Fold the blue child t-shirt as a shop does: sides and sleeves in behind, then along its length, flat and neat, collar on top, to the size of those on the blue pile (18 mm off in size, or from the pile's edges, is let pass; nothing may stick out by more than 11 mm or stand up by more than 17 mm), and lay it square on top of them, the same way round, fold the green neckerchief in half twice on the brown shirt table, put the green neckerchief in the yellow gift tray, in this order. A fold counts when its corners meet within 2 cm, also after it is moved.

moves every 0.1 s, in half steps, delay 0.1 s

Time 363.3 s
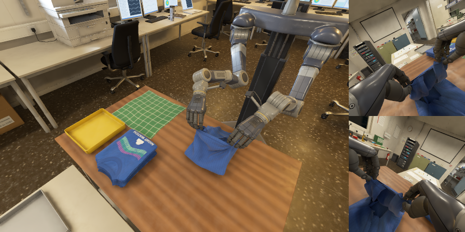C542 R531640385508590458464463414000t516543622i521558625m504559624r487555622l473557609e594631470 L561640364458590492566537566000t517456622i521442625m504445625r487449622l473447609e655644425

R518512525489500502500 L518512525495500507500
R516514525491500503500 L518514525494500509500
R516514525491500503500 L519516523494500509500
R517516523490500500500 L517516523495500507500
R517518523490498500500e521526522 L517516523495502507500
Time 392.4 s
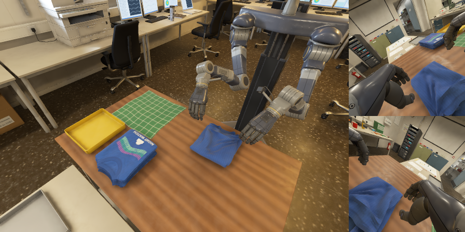C542 R533643405510596475459481411036t515521624i521572625m504572625r487573622l472575609e597635473 L578643372473596502573519565035t515478624i521428625m504428625r487427622l472425609e663646422

R481492481508500499500 L486492475503500492500
R482494483506500499500 L487492482501500494500
R488494488504500501500 L490494488501500496500
R493494495502502500500 L495494493
hold
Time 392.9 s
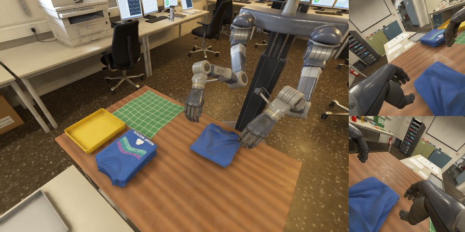C542 R529642400510597480459486410036t515521624i521572625m504572625r487573622l472575609e592630469 L575642367478598504574514566035t515478624i521428625m504428625r487427622l472425609e659640417

R502498500500500500500 L500498500500500500500
hold
hold
Li500499500
Lt515495501i500489501m500495502r500499500
Lt540475493i502467497m500478503r500488501l499496500
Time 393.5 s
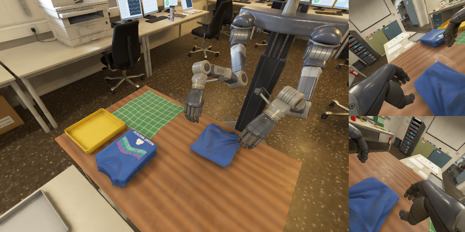C542 R529642400510598480459486410036t515521624i521572625m504572625r487573622l472575609e592629469 L574642367478598504574514566036t516478624i521427625m504428625r487427622l472425609e659640417

Lt550454477i504448486m500444495r498461498l495484497
Lt535440461i505445474m500431479r496444487l491468490
L502498502t501439455i503467480m501447475r496446476l490462481
Lt487461470i501486489r498467479l494471481
Lt487483489i501494493m500491491r499486488
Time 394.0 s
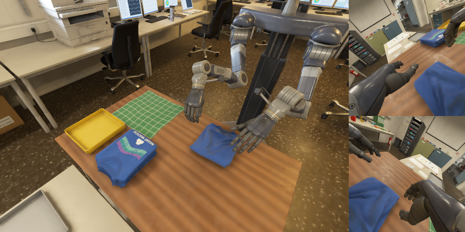C542 R529642400510598480459486410036t515521624i521572625m504572625r487573622l472575609e592629469 L574641367478598504574514566033t568405579i526362603m504352607r483364606l462388596e659640417

Lt492496500i501495494r500495495l499494494
Rt501500500i500501500 Lt497498500r500500499l499497497
Rt515507501i501511501m500505501r500501500 Li500498498r500501500
Rt540525493i502533496m500522503r500512501l499504500 Lt501500499r500499498l499499498
Rt550545478i504553486m500556495r498539498l495517497 Lt499500500l499499498
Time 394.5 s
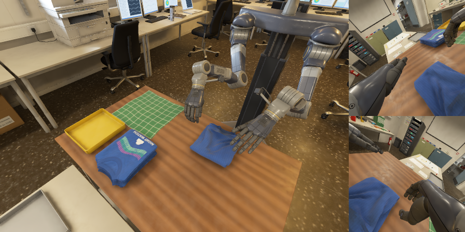C542 R529642400510598480459486410037t524525625i521579626m503576626r487573622l472575609e592630469 L575642367478598504574514566030t556396574i527356597m504346602r483358600l460377585e659640417

Rt536559462i505555474m501569479r496556487l491531490 Lt499500500l500499498
Rt502560455i504537476m501552475r496554476l490538481 Lt499500500l500498498
Rt491538469r497533479l494525484
Rt487520485i500506493m500509491r499514488l498513489
Rt494505497m500503497r500505495l499505494 Ll500499498
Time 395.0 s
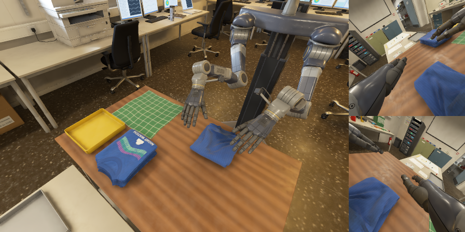C542 R529642400510598480459486410031t562600575i527642599m504650605r482643601l461617592e592629469 L575642367478598504574514566030t555396574i527356597m504346602r483355597l460377585e659640417

Rt495502500m500502498r500500499l499505494
R502502502500500502500i500501500r500500499 L500502502498500500500
R504506501497498504500r500501498 L499506504496500501500l500499499
R507510497495496505500 L495510507493502503500
R509514495493496507500 L493514509491502505500
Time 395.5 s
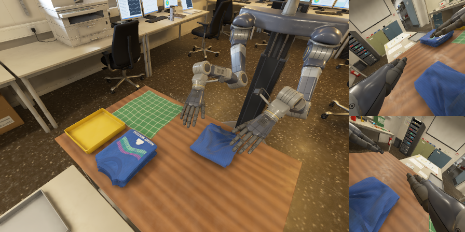C542 R529643400509597479460484410030t555604574i526644597m504653602r482644598l460622585e593631470 L574643367478597502574516565030t555396574i527356597m504346602r483355597l461377586e660641418

R511520494491496509500 L492520511489502506500l499499498
R513524492490496511500 L490524511487502506500
R515528492488496512500 L488528512487502508500
R516532490486496512500 L488532514484502510500l500499499
R516536488486494512500 L488534514482502509500
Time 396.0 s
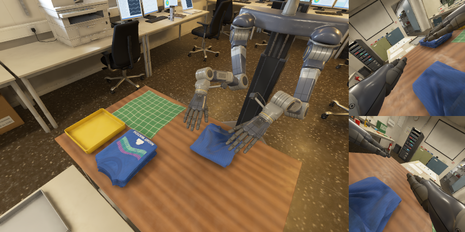C542 R532648397501596471465474410030t555604574i526644597m504653602r482645597l460623585e597637474 L571648369473596493574526562030t555396574i527356597m504346602r483355597l460378587e662646423

R516536490486494512500 L488536512482502509500l500498498
R516538490486494512500 L488538512484502510500l500498498
R516538490486496512500e518524527 L488538514486500510500
R516538490488496510500 L488538512487500508500
R514536490488496510500 L488538510487500508500
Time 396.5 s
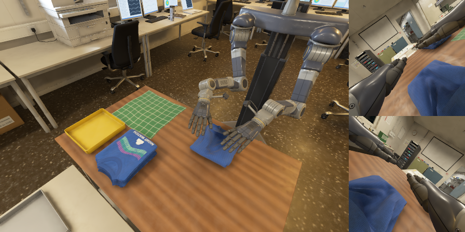C542 R536660393492590458474457413030t555604574i526644597m504653602r482645597l460623585e603647484 L567659372463590478572543555030t555396574i527356597m504346602r483355597l460376584e668654434

R511536494489498508500 L491536509489500506500l500501501
R511536496491498507500 L493534509491500507500
R507532497493498505500 L495532507493500505500l500501501
R504528499 L497528504495500503500
R502526500 L500526502
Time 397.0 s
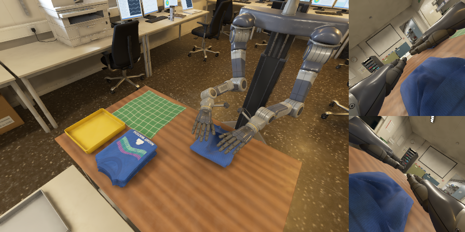C542 R538669391487586450479449417030t555604574i526644597m504653602r482645597l460623585e603651490 L564669373459586470570551551030t555396574i527356597m504346602r483355597l460377585e670657439

R502524500 L502524502
R502522502 L502524502
R502524502 L502524502
R500522502 L500522502
R502520502 L500520500
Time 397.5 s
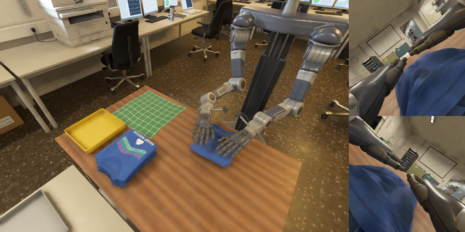C542 R538676391487586450479449417030t555604574i526644597m504653602r482645597l460623585e603652492 L564676373458586470569551550030t555396574i527356597m504346602r483355597l460377585e670658441

R502518502 L502518500
R500518502 L502518502
R502516502 L502516502
R502516502 L502514500
R500516500 L502516500
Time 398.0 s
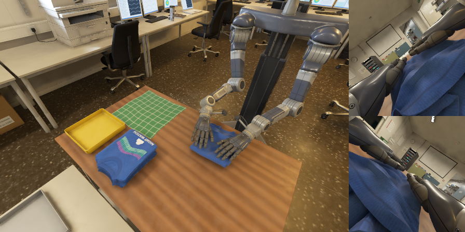C542 R538681391487586450479449417030t555604574i526644597m504653602r482645597l460623585e602653493 L564681373458586470570551550030t555396574i527356597m504346602r483355597l460377585e671658441

R500516502 L500516502
R502514502 L500516502
R502514502e501498496 L500514502
R502514500e501498494 L502512502
R502512500e498498498 L502512502
